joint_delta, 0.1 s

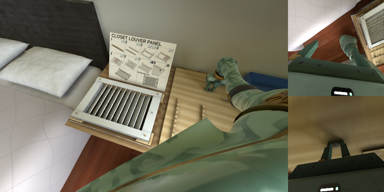R joints 22 40 23 40 54 -93 29, 330 -653 804, 0 0 -100, -72 -70 0, 26. L joints 115 -23 78 97 -63 -135 -30, 392 413 1308, 0 0 -100, 0 -100 0, 110. Torso joints 429. Base. Head -28 56. Camera 101 -34 1454, 49 -26 -83, -47 -88 0

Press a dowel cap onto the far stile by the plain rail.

R500500500499500501500500 B500500500
